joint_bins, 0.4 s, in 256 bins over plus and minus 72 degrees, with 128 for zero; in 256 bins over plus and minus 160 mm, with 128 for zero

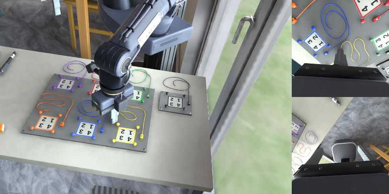R joints -37 43 -1 69 -16 80 40, 483 44 945, 0 0 -100, 0 -100 0, 110. L joints 36 42 12 61 -28 70 -106, 520 515 801, -1 0 -100, -100 -7 1, 0. Torso joints 395. Camera 796 929 1407, -49 -51 -71, -78 62 10

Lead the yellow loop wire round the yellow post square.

128 128 128 128 128 128 128 255 129 145 137 95 120 143 66 0 128
